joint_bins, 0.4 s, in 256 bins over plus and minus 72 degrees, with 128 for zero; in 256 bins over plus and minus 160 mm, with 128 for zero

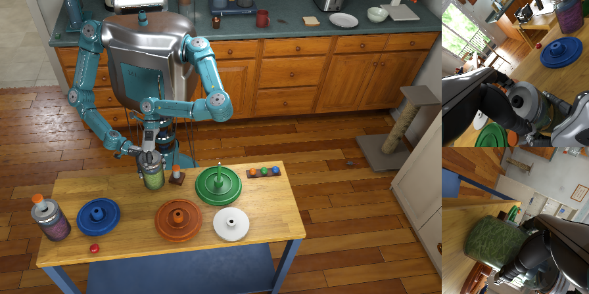R joints 37 12 -69 79 102 -27 -147, 419 146 80, 64 67 -38, -72 70 1, 89, tips 15 -7 125, 21 97 126, 5 98 126. L joints 84 38 -102 127 38 -93 109, 422 149 172, 0 1 -100, -96 -29 0, 90, tips 16 5 124, 21 -99 126, 4 -101 126. Torso joints 390. Base. Camera 1230 648 1272, -65 -16 -75, -27 96 3

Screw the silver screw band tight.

128 128 128 128 128 128 128 198 128 126 129 128 128 128 128 128 128 130 137 125 131 124 146 107 191 128 125 129 128 128 128 128 128 128 128 128 128 128
